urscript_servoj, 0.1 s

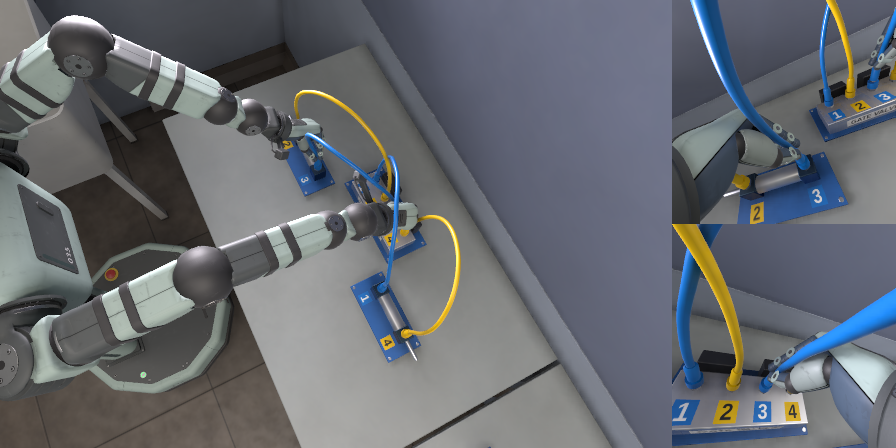R joints 109 1 6 46 4 -17 31, 758 -173 103, 22 37 -90, 89 -45 3, 0, tips 13 32 105, 20 41 105, 6 48 107, -8 35 51. L joints 126 -6 22 82 13 2 30, 647 21 105, 14 -40 -90, -96 -26 -3, 0, tips 13 -30 106, 21 -41 105, 5 -46 107, -8 -35 52. Torso joints 658. Base. Camera 452 -400 1009, 17 26 -95, 91 -42 5
servoj([1.9010, 0.0216, 0.1078, 0.8078, 0.0674, -0.3031, 0.5330]) # right
rq_move(254) # right
set_thumb([0.013, 0.032, 0.105]) # right
set_index([0.020, 0.041, 0.105]) # right
set_middle([0.006, 0.048, 0.107]) # right
set_ring([-0.008, 0.035, 0.051]) # right
servoj([2.1914, -0.0970, 0.3776, 1.4303, 0.2216, 0.0272, 0.5166]) # left
rq_move(255) # left
set_thumb([0.013, -0.030, 0.106]) # left
set_index([0.021, -0.041, 0.105]) # left
set_middle([0.005, -0.046, 0.107]) # left
set_ring([-0.008, -0.035, 0.052]) # left
set_torso([0.658])
set_base([0.000, 0.000, 0.0000])

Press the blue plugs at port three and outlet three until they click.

servoj([1.8509, 0.0163, 0.1077, 0.7595, 0.0672, -0.3329, 0.5326]) # right
rq_move(255) # right
set_thumb([0.013, 0.042, 0.102]) # right
set_index([0.019, 0.037, 0.104]) # right
set_middle([0.005, 0.041, 0.104]) # right
set_ring([-0.008, 0.034, 0.052]) # right
servoj([2.1541, -0.1091, 0.3725, 1.4092, 0.2249, 0.0151, 0.5144]) # left
set_thumb([0.014, -0.044, 0.102]) # left
set_index([0.019, -0.036, 0.104]) # left
set_middle([0.004, -0.037, 0.104]) # left
set_ring([-0.008, -0.035, 0.051]) # left
set_torso([0.656])
set_base([0.000, 0.000, 0.0003])
